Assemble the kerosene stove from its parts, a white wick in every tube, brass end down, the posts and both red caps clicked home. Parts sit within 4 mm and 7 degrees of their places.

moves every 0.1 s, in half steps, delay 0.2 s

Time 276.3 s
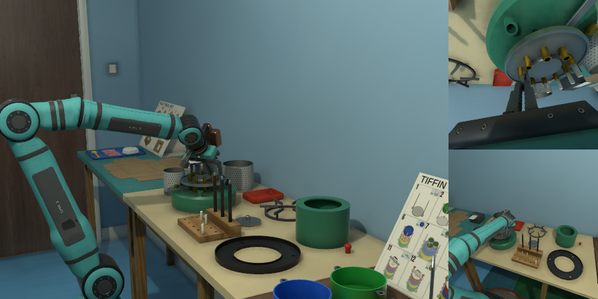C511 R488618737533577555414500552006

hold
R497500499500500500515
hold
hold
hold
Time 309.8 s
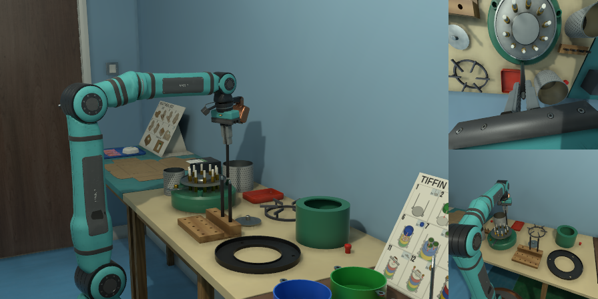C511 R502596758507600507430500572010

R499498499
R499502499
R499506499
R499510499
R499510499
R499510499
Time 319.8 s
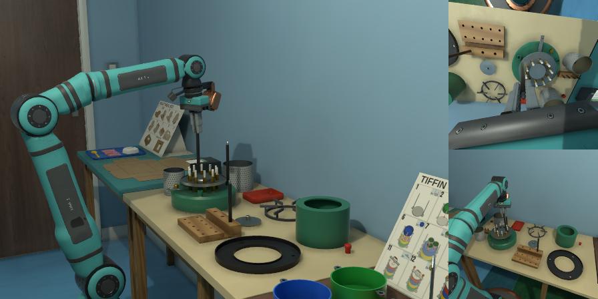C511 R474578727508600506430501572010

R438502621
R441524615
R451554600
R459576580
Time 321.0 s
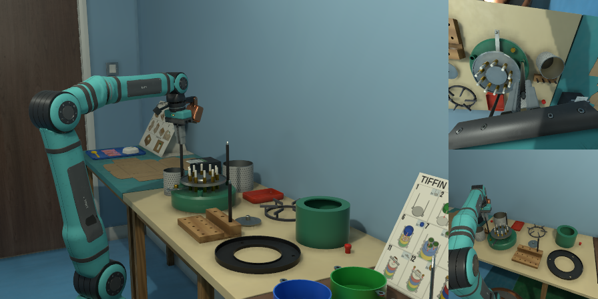C511 R457595761507600507430500572010

hold
R499502499
R499506499
R499510499
R499510499
R499510499
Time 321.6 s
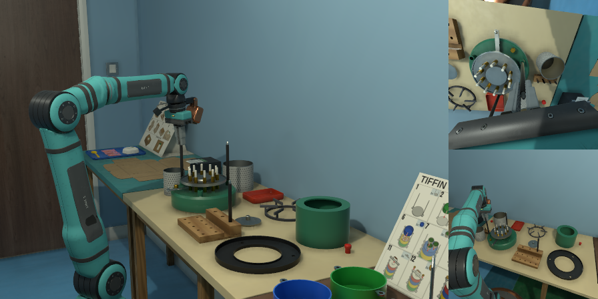C511 R457596761507599507430500572010

R499512499
R499512499
R499512499
R499510499
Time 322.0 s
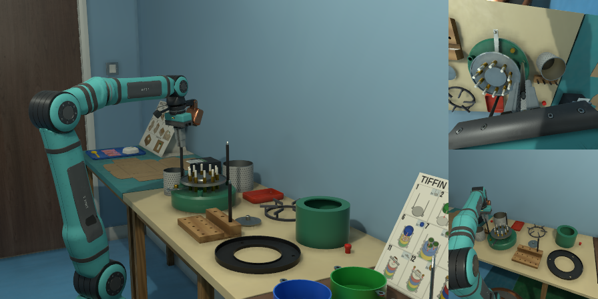C511 R457598761507599507430500572010

R499510499
R499510499
R499510499
R499510499
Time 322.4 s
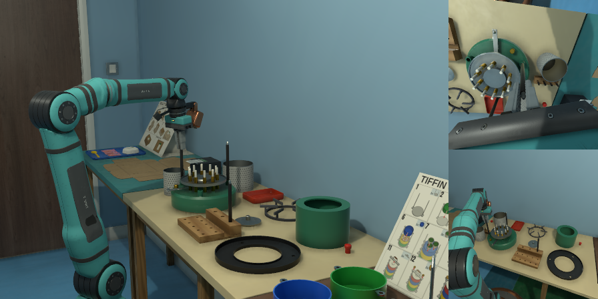C511 R457601761507600507430500572010

R499512499
R499512499
R499514499
R499518499
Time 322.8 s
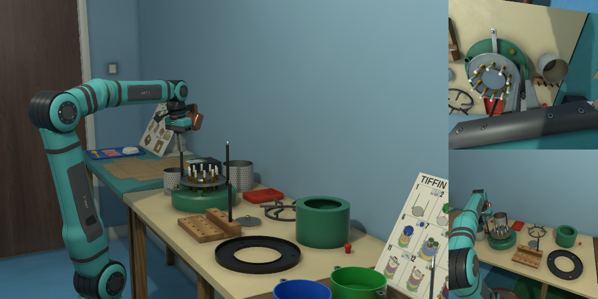C511 R457602761507599507430500572010

R499522499500500500500
R499498499
hold
hold
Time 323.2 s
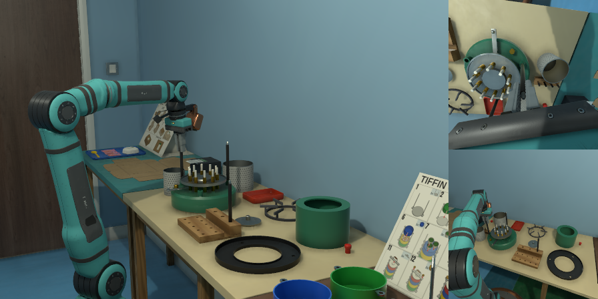C511 R457603761508599507430500572011

hold
hold
hold
R499494499
R499492499
hold
hold
hold
R499498499
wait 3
R499498499500500500517
hold
hold
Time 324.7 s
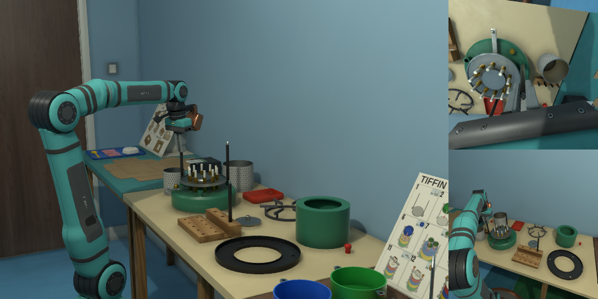C511 R457603761508599507430500572010

hold
R499492499
R499474499
R499450499
R499422499
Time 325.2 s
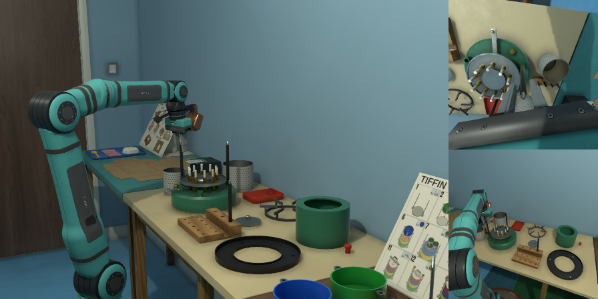C511 R457603761508599507430500572027

R504406490
R515408467
R529424436
R543450405
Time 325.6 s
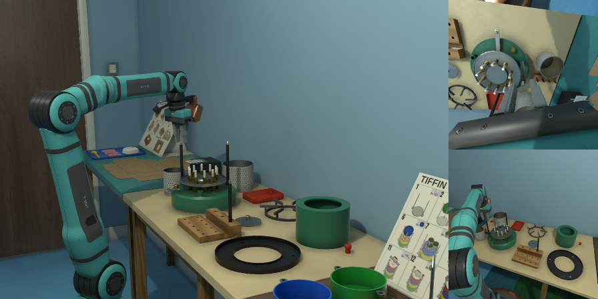C511 R457590760508599507430500572027

R552472386
R558492375
R559504373
R561510372
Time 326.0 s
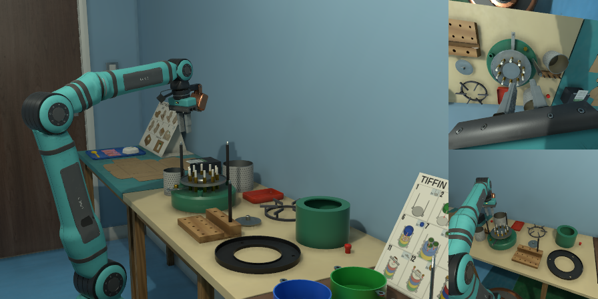C511 R463582748507599508430500572027

R559512370
R559514371
R559514370
R561514372
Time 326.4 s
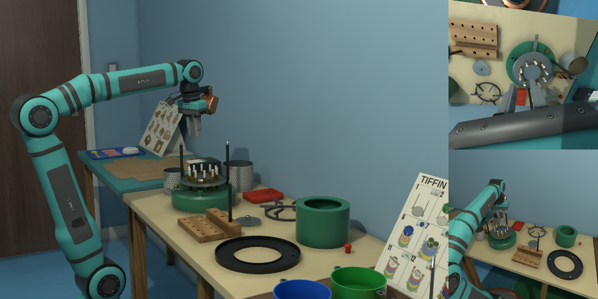C511 R475583724507599508430499572027

R560514369
R561516369
R560516369
R561518372
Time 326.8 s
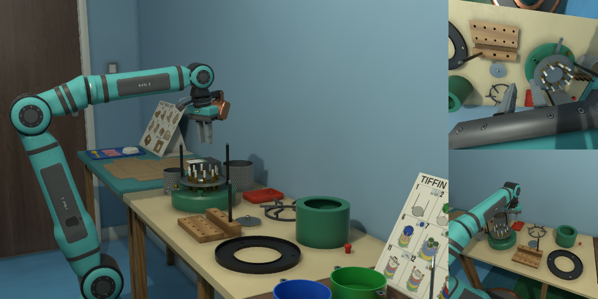C511 R484585705507599508430499572027

R559524373
R556534379
R549544392
R538554415497500500500
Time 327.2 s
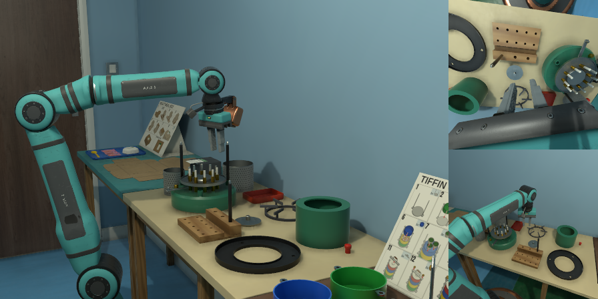C511 R494588684507599508430499572027

R526556439
R515548464
R505534483
R500520494
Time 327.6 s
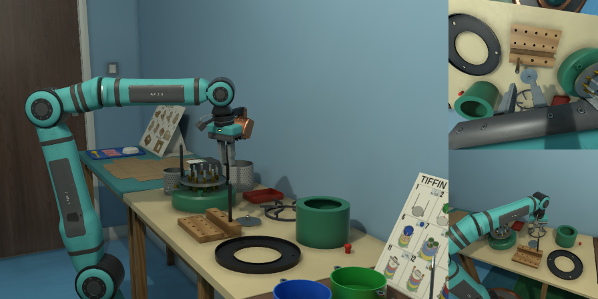C511 R502598668507599508430499572027

hold
hold
hold
R499508499
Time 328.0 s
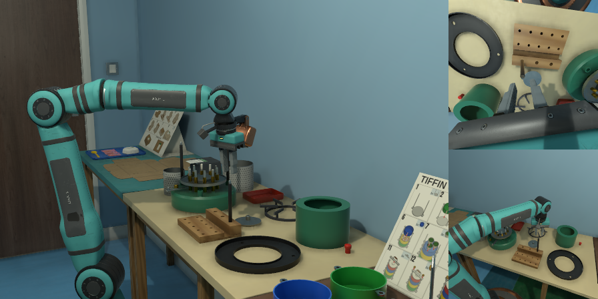C511 R502601666507599507430500572027

R499522499
R499544499
R499558499
R499562499
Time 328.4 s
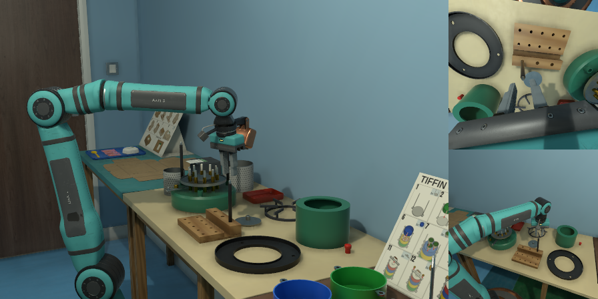C511 R503604666507599507430500572027

R497556500
R497542500
R497528500
R499514499
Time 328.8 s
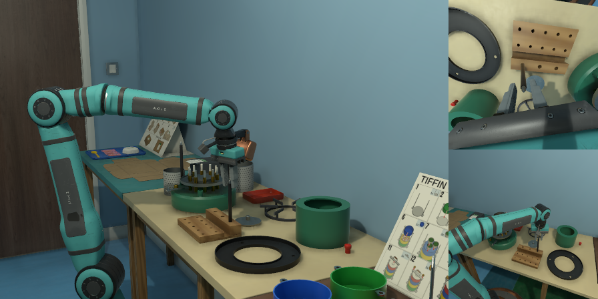C511 R503614666507600507430500572027

hold
hold
hold
R497498500500500500472
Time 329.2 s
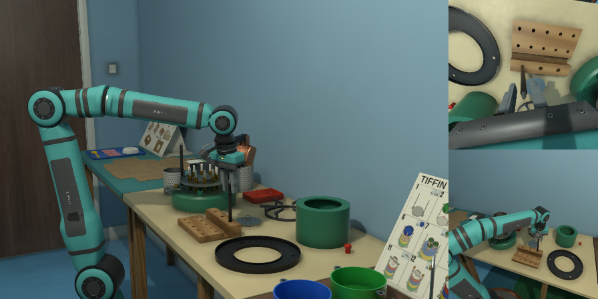C511 R503617666507599507430500572027

hold
hold
hold
R499490499
R499474499
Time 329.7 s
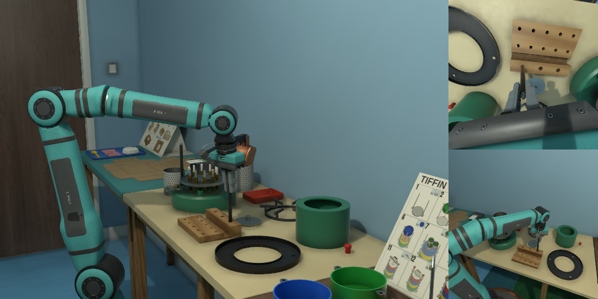C511 R503617666507599507430500572010

R497446500
R497418503
R490400516
R478396543
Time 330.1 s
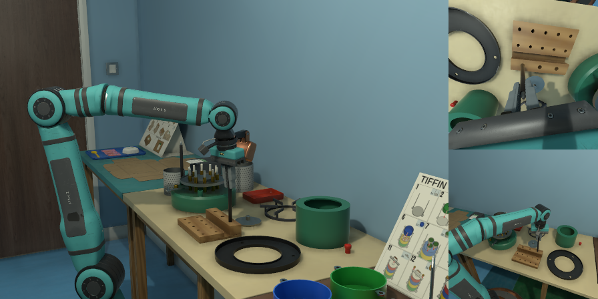C511 R503612666507600507430500572010

R461408571
R450426597
R442446611
R438460621
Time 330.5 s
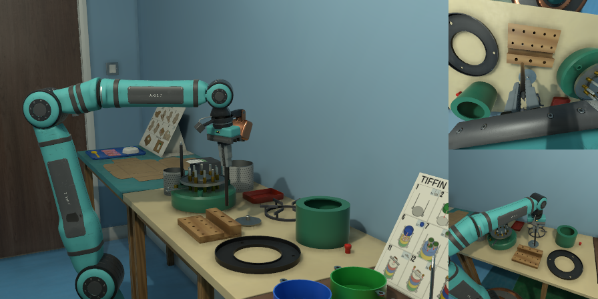C511 R499596674507600506430500572010

R437470625
R435476627
R435484627
R437494623
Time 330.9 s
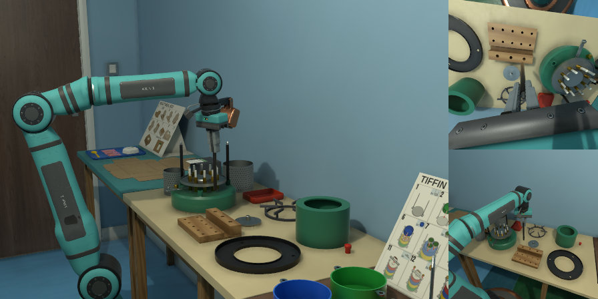C511 R489589694507600506430501572010

R444510610
R455528587
R468540561
R481540534
